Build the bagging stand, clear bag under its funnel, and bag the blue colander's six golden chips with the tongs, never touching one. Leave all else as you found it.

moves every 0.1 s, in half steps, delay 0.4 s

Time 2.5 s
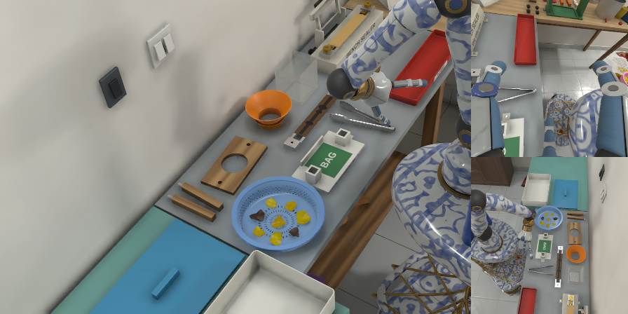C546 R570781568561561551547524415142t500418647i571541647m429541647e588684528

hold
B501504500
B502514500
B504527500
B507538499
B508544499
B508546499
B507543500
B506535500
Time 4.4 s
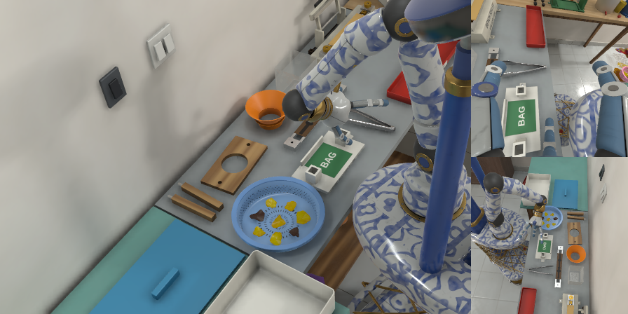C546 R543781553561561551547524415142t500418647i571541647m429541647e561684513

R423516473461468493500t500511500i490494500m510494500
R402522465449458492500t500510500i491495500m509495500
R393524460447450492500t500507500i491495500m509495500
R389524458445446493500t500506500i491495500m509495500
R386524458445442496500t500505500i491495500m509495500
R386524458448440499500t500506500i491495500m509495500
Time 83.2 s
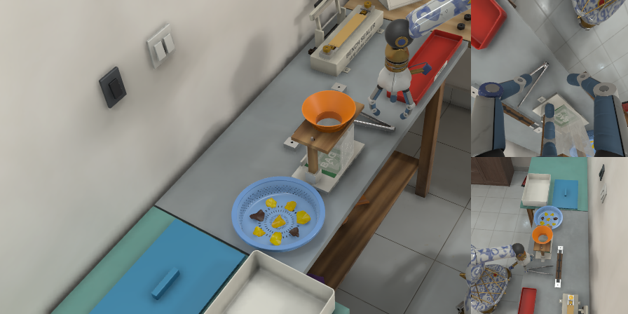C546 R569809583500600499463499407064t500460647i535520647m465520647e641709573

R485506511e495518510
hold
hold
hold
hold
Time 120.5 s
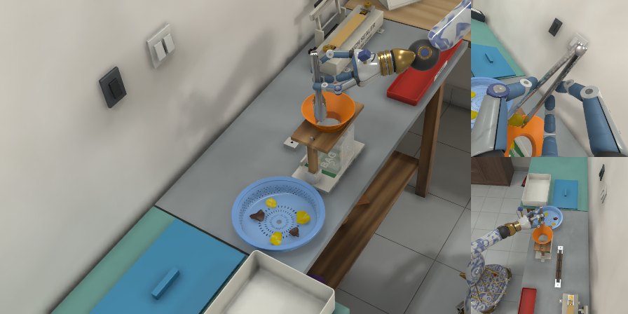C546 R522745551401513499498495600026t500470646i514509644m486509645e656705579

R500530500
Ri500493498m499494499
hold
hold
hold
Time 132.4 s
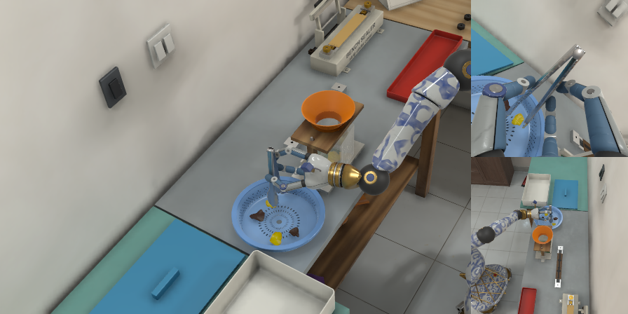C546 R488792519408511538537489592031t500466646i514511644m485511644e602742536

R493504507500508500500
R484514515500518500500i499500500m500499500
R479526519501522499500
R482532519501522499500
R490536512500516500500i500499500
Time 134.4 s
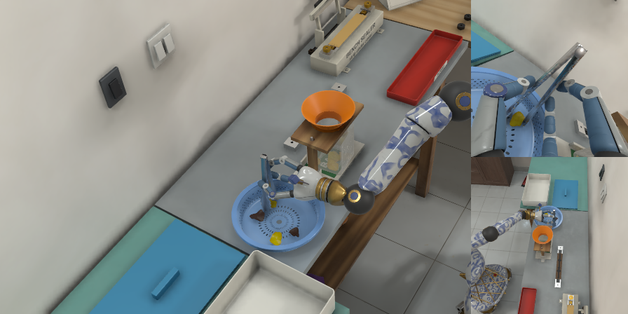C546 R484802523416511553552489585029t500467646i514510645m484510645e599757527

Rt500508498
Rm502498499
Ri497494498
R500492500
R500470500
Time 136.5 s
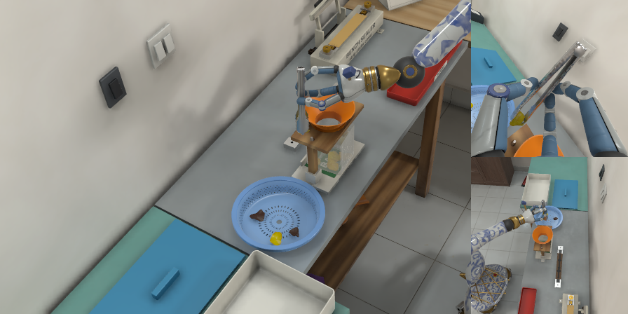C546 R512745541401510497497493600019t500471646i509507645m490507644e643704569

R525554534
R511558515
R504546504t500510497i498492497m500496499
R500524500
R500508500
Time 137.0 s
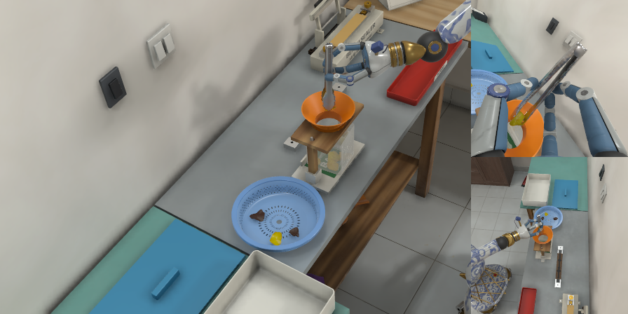C546 R527750558401510495495493600019t500471646i509507645m490507644e659707582

hold
hold
Rt500506498i499496498m500498499
Rt500501500i500499500m500499500
Rt500499500i501500500m499500500
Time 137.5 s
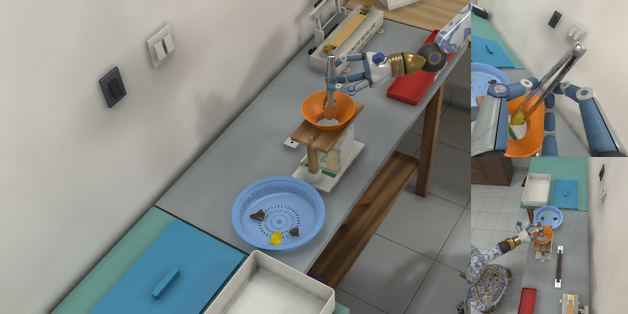C546 R528757559401510495495493600019t500471646i509507644m489507644e657711585

Rt500499500i501500500m498501500
Rt500499499i502501500m498501500
Rt500500499m498501500
Ri502500500m498500500
Ri502499500
R500492500i502499500
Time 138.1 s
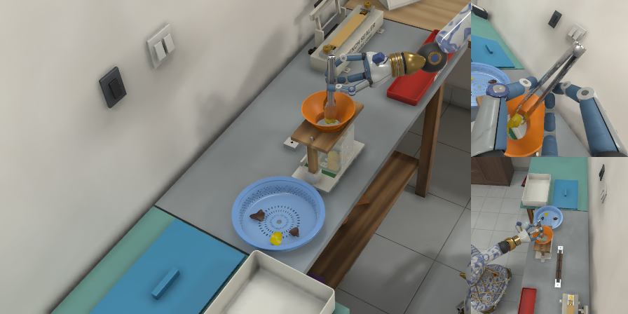C546 R527757559401510495495493600023t500468647i510508645m488508644e657711585

R500470500i502499500m499499500
R499442499
R495414491t500503499
R481410477501504501500i501498500
R458444449504508502500m499498500
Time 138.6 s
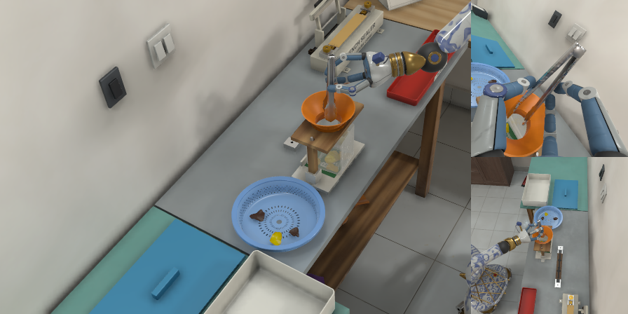C546 R527755559401510495495493600027t500466646i512509645m487509644e658710584

R438482424506510500500t500503500
R433516415506510500500
R436540415506510500500
R441556415506508500500
R446564414503506500500i500498500
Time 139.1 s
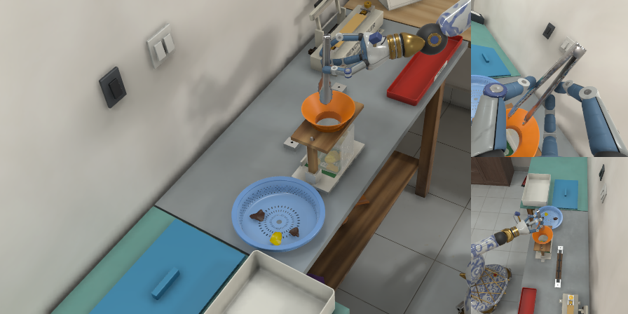C546 R521738551400509499498491600027t500467646i513509645m486508645e653698568

R453570416e412556469
R454574417501502499500e416564471
R457576417
R458574416t500503499
R460574418
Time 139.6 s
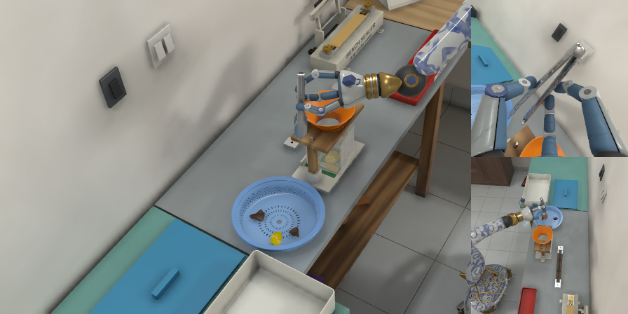C546 R505750529401509506505488599026t500468647i513508645m486508645e629707557

R458574419i500498500
R458574419m500499500
R462576423
R473580444
R485578465
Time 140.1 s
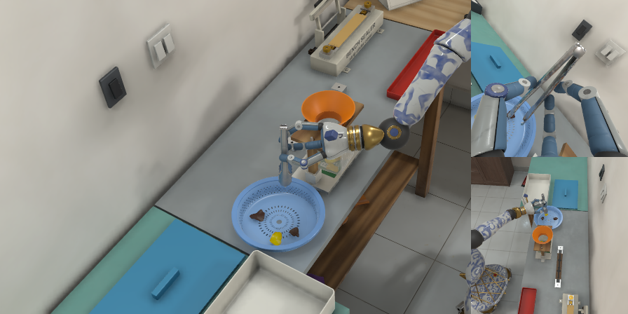C546 R493769507401509506505487599026t500468646i512508645m486508645e610725545

R493566487m501500500
R499550496i499498499
R501526499
hold
Rt500502499m500499500
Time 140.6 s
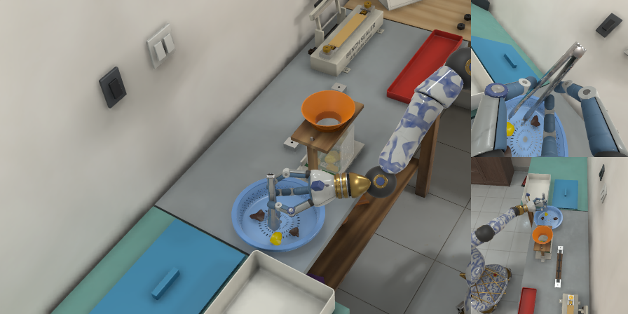C546 R486789492401509506505487599025t500468646i512508645m486508645e601743533

hold
Rt500499500i501500500m498500501
Ri502500500m498500500
Rt500499500
Ri502500500
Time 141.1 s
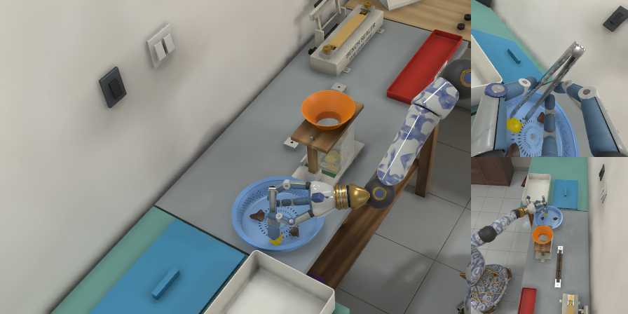C546 R486794492401509506505487599025t500468646i512508645m486508645e601745533

hold
R500496500
hold
R501496501t500502499
Rt500503499
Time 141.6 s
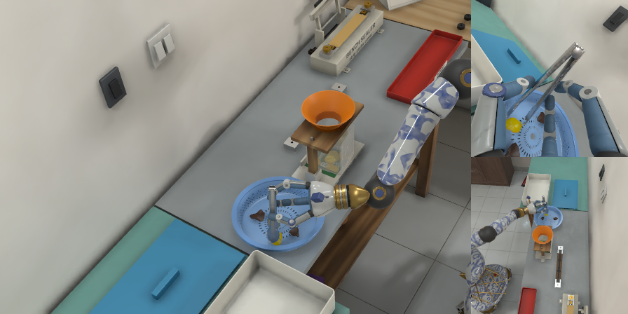C546 R486794492401509506505487599030t500465647i514509645m485509645e601745533

Rm499499499
hold
R499500501500502500500t500501500i508503500m492503500
R497504503500510500500t500499500i514506501m487506501
R494506505499516501500i516507501m486507502
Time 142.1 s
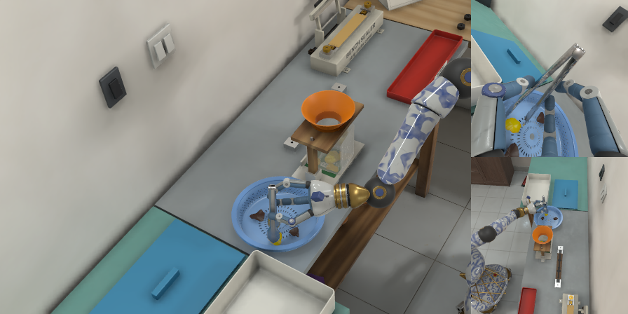C546 R486793492401509506505487599030t500465646i514509645m485509645e601745533

R493510507499522501500i510503502m489505502
R493514507501524501500t500502500i498498501m502498501
R496524504501518501500i496498500m505497500
R497530503500510500500i493497499m507496499
R499532501i494497499
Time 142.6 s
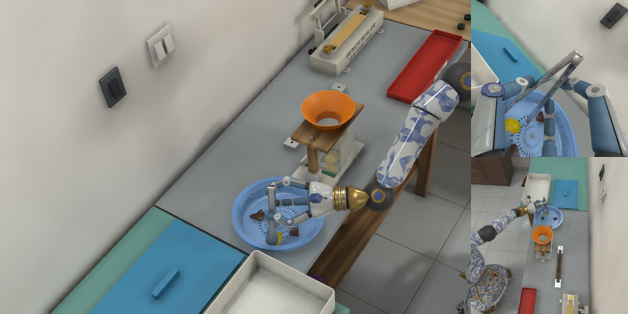C546 R485794493401509514513488598050t500464646i527515646m472516646e600748529

R500526500
hold
hold
hold
R503484506500498500500
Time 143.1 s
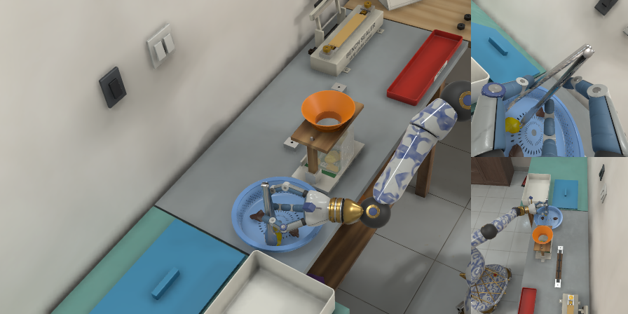C546 R483801495404509525524487596045t500464647i524516647m477513646e599755523

R504472510500494500500
R501474510500484500500
R498488504500474500500m501499500
R499494501500470500500
R500494500500470500500
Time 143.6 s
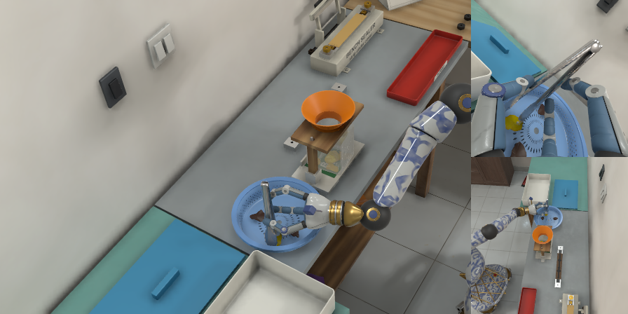C546 R484800495403508524523488597043t500464647i522514646m477514646e599753525

R500496500500470500500
R499496501499470501500
R499496501499470501500
R499496501500470500500
R497496500500468500500
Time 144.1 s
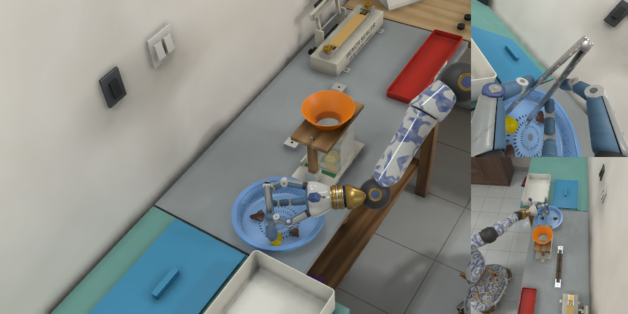C546 R484797495400509501500487599042t500464647i521513646m477513646e601747537

R497496500499470501500
R499498501499476501500
R500498503500480500500
R500498503500486500500
hold
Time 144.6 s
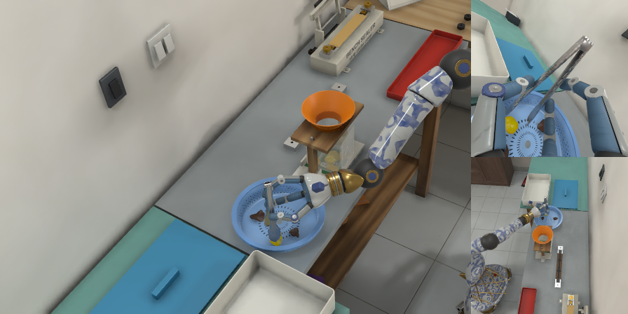C546 R483797494404508474473488596042t500464647i521513646m477513646e603749548

R500498500499496501500
hold
R500500500500500500500
R500500500
hold
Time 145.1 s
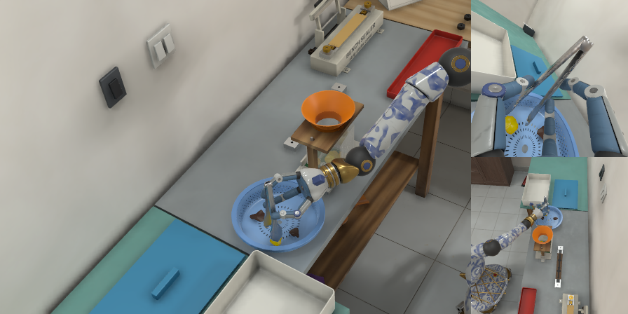C546 R483796494408508462461488591042t500464647i521513646m477513646e604753553

R501502501
R504512499
R504524499
R501528499
R501526499
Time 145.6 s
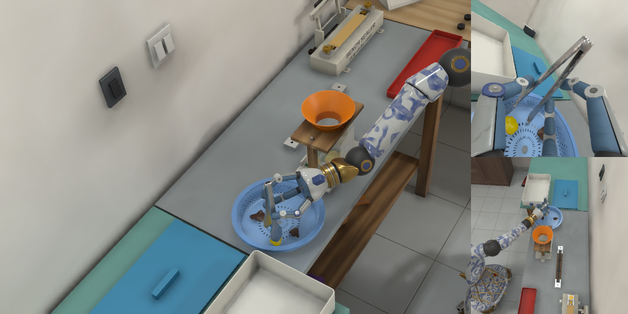C546 R483797494408508462461488591042t500464647i521513646m477513646e604753553

R501524499
R501522501
R501514501
hold
hold
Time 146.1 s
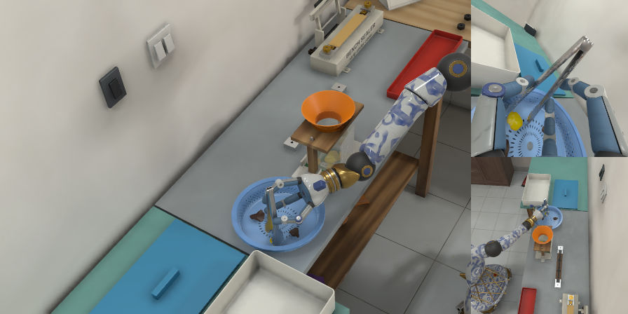C546 R484803494408508462461488591042t500464647i521513646m477513646e603758552

Rt500505499i496496499m503496499
Rt500509498i492494497m507493497
Rt500510497i491493496m508493496
Rt500510498i491494496m509495497
R500500500t500508498
Rt500506499i495496499
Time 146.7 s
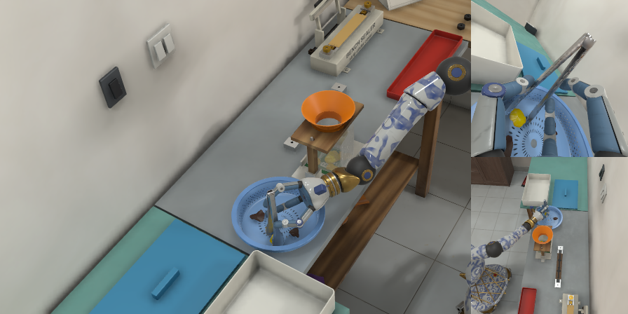C546 R484805494408508462461488591039t500465647i520513646m479513646e603759552

Rt500506499i496496499m503499500
Rt500506499i496495499
Ri495496498m504497499
Rt500506499i495495498m504497499
Rt500504499i497497499m502499500
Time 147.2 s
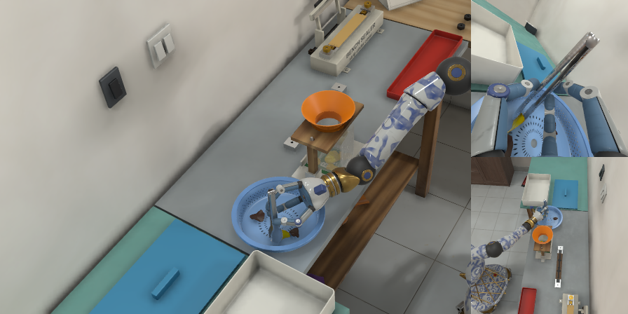C546 R484805494408508462461488591020t500474645i511508643m488507643e603759552

Ri499497500m500499501
Rt500505499m500499500
Ri498496499m501498500
hold
hold
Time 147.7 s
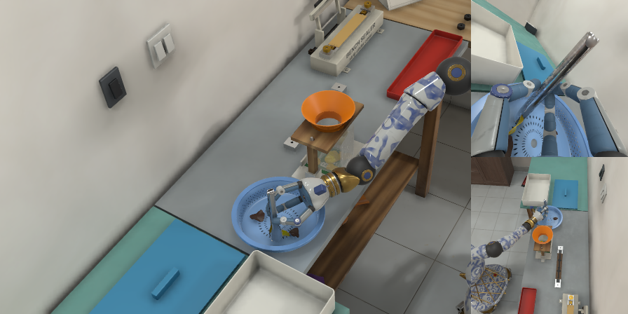C546 R484805494408508462461488591015t500476645i509507644m491506643e603759552

Rt500506498i497495498m502498499
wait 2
R500474500
R501446501
R507420510500502500500
R515406525500508500500
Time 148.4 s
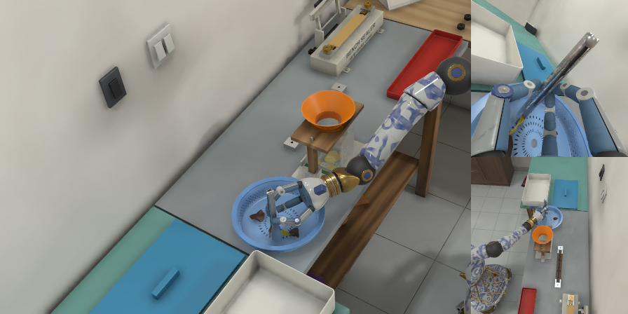C546 R484805494408508462461488591014t500476646i508507644m491506644e603759552

R525404545499514499500
R534410561500518497500m502497498
R537414567500520497500t500507498i497494498m503496498
R538414568499522499500t500508497i496493497m504495497
R537414570499522499500t500509497i495493497
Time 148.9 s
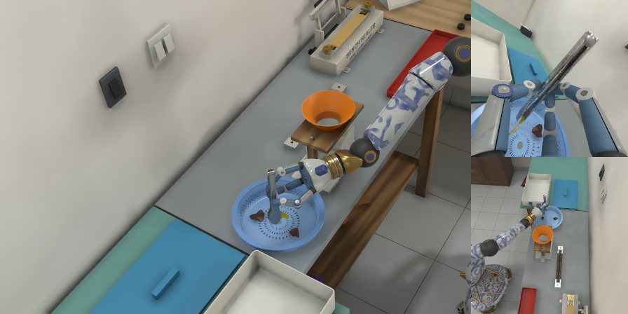C546 R487785499406508467466489593014t500476646i508507644m491506644e608741556

R538418571500522497500
R541420571499520499500i496494497
R545426576499518499500
R552438583500516500500
R559454585500514500500
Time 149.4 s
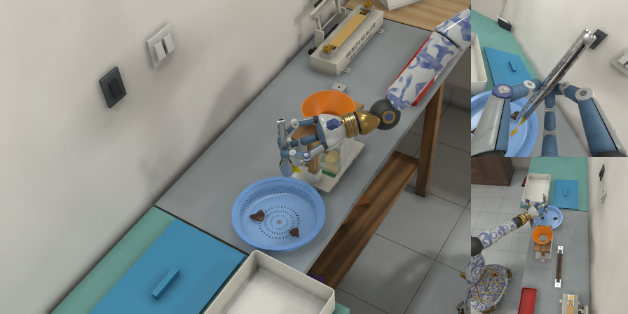C546 R497763518402510485484490598012t500476646i507506644m492505643e622716558

R567472588
R571486589500504500500
R573494591m502495498
R570502585
R554528565
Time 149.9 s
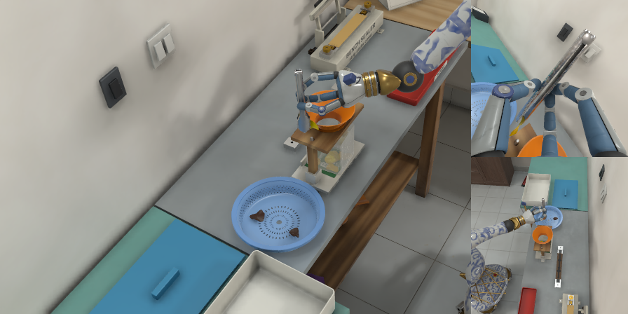C546 R511749540401510498497490599012t500476646i507506644m492505643e641700561

R532552541
R512560519t500508497i499495498m501496499
R504552507t500507497i501496499m499497500
R501530501
hold
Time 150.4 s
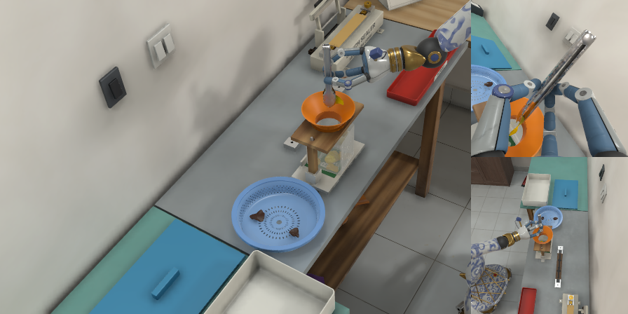C546 R527754558401511498497490599012t500476646i507506644m492505643e654700571

hold
hold
Rt500506498i500497500m499497500
Rt500502499i500499500m500499500
Rt500499500i501500500m499500500
Rt500499500i501500500m499501500
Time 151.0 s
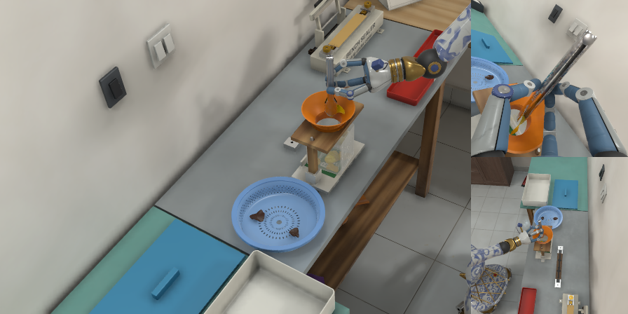C546 R527761559401510498497490600013t500476646i508506644m491505644e652704575

Rt500498500i502501500m498501500
Ri503501500m497501500
hold
Ri503500500
R500496500t500502499
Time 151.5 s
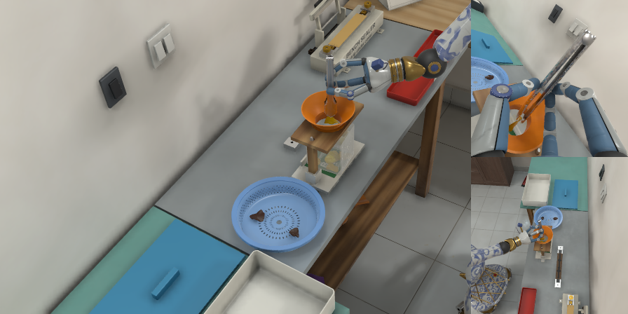C546 R527761559401510498497490600017t500473647i508508644m491507644e652704575

R500484500i502499500m499499500
R500470500m499498500
R500458500t500503499i501498500
R500452500
R500456500
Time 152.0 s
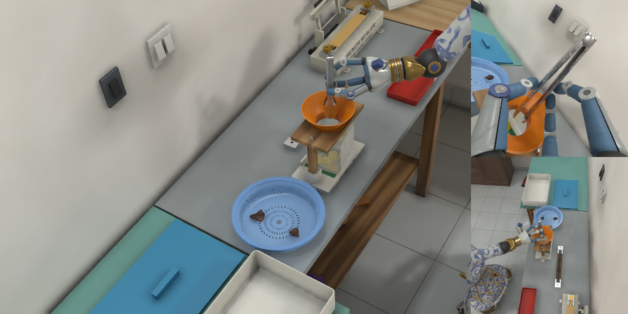C546 R527760559401511498497490600022t500471647i511509644m489508644e652703574

R501468499t500503499
R500482500i500498500
Rt500504499
hold
Ri500498500
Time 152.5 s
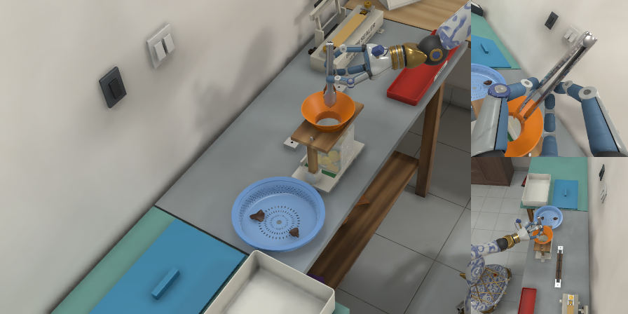C546 R527749559401511498497490600022t500471646i512509644m488507644e657698570

Rt500501500i502499502m495501502
Rt500499500i500498502m495502502
Rm496502502
Ri497497500
Rt500504499i498497498m502499499
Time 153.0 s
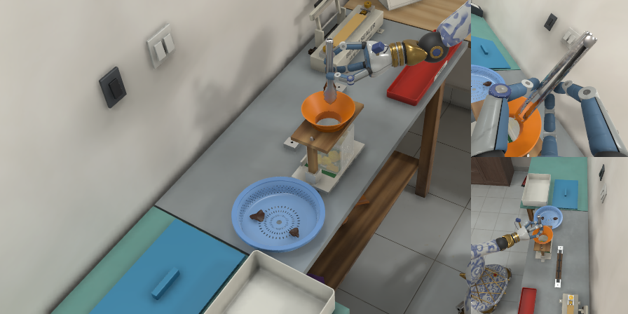C546 R527748559401511498497490600022t500473646i512508645m487508645e657697570

Rt500510497i491493494m510494495
Rt500516494i485490490m516490491
Rt500515494i485490490m515491491
R500494500t500511496i488492492m511493494
R500474500
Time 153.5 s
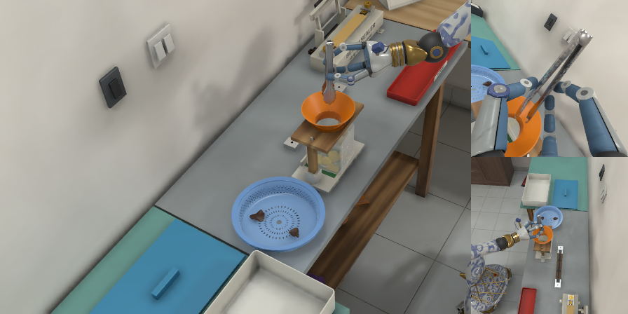C546 R527748559401510498497490600021t500472646i510507645m486508645e657697570

R501450501501500499500
R507428505512498492500t500510496i488492493m511495494
R512422510525496485500t500511496
R515458516539492480500i488492492
R516506521548490475500m511494493
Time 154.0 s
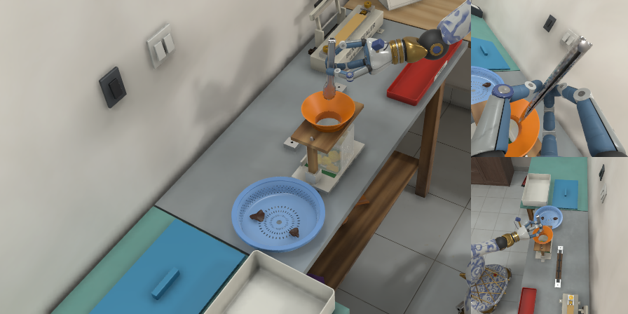C546 R527743559401511498497490599007t500479644i504504642m493503642e660695568

R517534525551486472500t500512495i487491491m512494493
R520542522552482471500
R520544525549480471500
R519544523549478471500
R519544523547476471500
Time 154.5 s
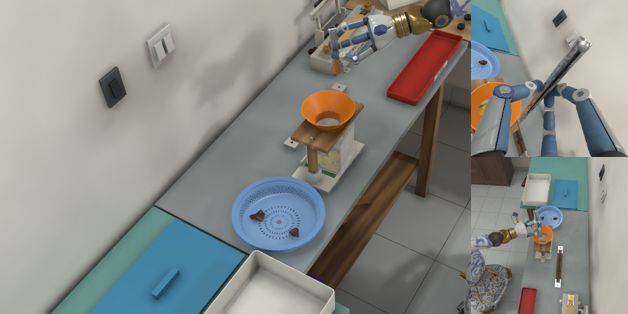C546 R531738564405530498485458589007t500479645i504504643m493503643e667690562

R519542521547472471500
R517542522544470471500e493540555
R517544522542468472500
R519544523541466471500
R519544521538462470500
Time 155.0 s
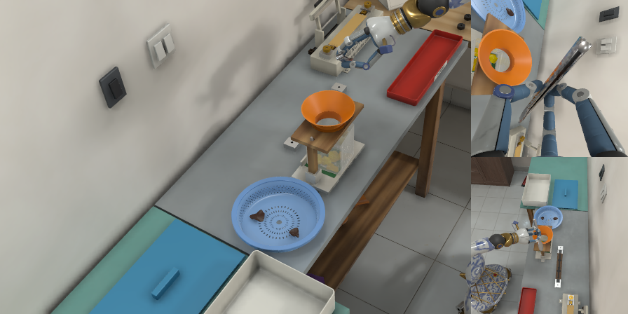C546 R537750570417555498454432556006t500479645i504504644m493503643e668696572

R519544521535460470500
R517544522535460470500
R516544521534458472500
R517546522531456472500
R517546522527454470500
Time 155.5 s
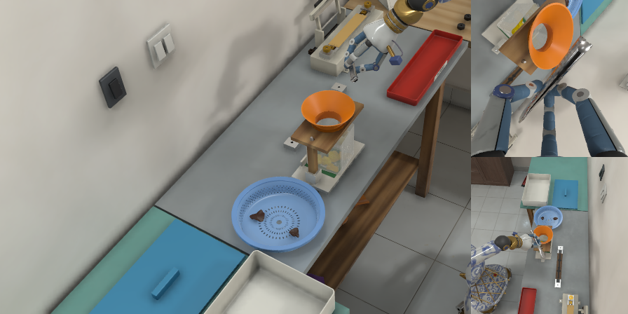C546 R542763576435576498424435510006t500479645i504504644m493503643e664706583

R517544522525452469500e461538514
R517546522524452470500e460538512
R517546522521452473500
R517544522517450471500
R517544522514448471500
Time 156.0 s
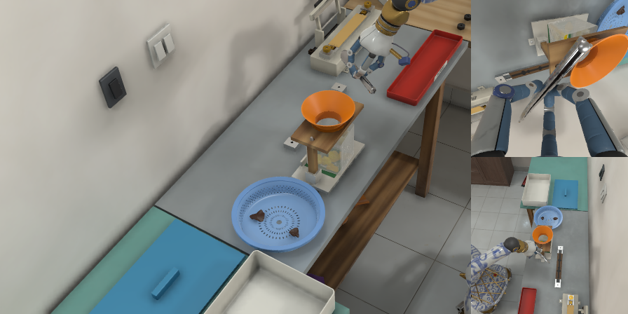C546 R548775582458591498417461461006t500479645i504504644m493503643e655715588

R517546522511448471500
R516548521510448472500
R513556518507454475500
R511562515505462479500e466544501
R507556510502478487500
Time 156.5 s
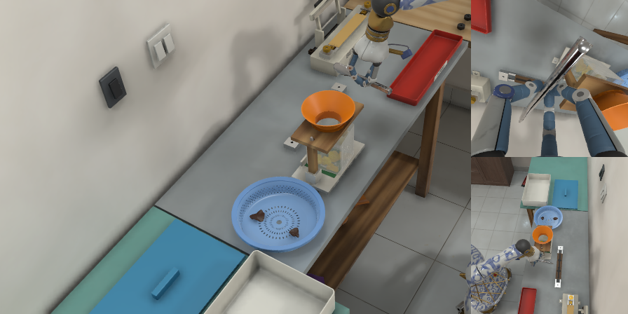C546 R553788588484599498438489422006t500479645i504504644m493503643e644724589

R504546504502492496500
R501530501501498499500
R500516500
R499506499
hold
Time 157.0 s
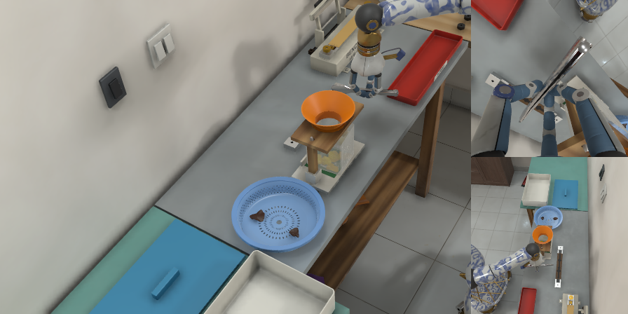C546 R556803591500600499461499408006t500479645i504504644m493503643e637734589

hold
R500524500503500506500
R499550501504500510500
R499570501504502510500
R497578503504502510500e508532517
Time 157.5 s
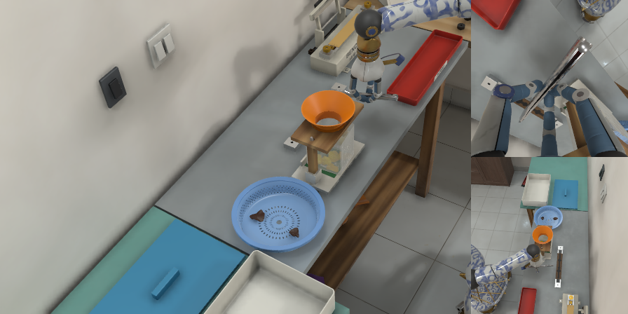C546 R556805591500600500462500408006t500479645i504504644m493503643e637735589

R499566501501500504500e501536513
R499548501
R500538500500500497500
R500532500499500496500
R500518500
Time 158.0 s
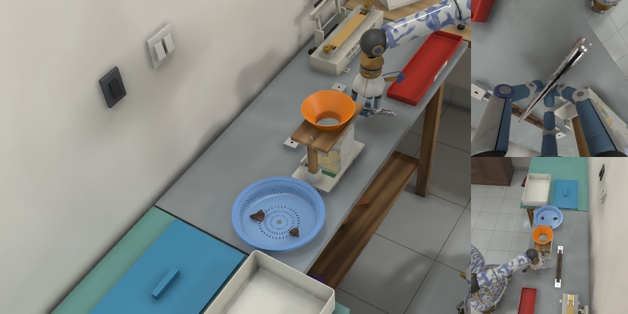C546 R555822592493600503461500408006t500479645i504504644m493503643e639741593

R500506500
hold
hold
Rt500509496i490493493m509495494
Rt500503499i496498498m503498498
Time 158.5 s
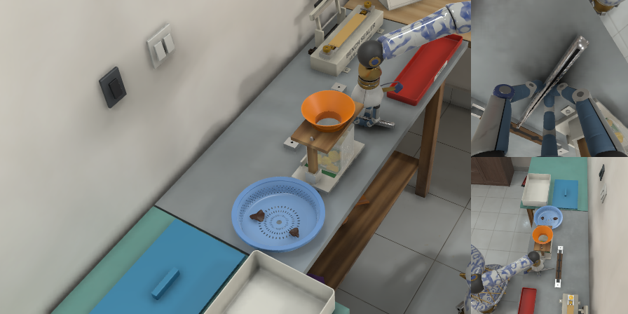C546 R555829592496600502461500408006t500479645i504504644m493503643e636745593

Rt500499500i501500500m499500500
Rt500499500i501501500m499501500
Rt500499500i502501500m499501500
Rt500499500i502501500m498501500
Rt500495499i507503500m493503500
Rt500488500i521510501m481509502
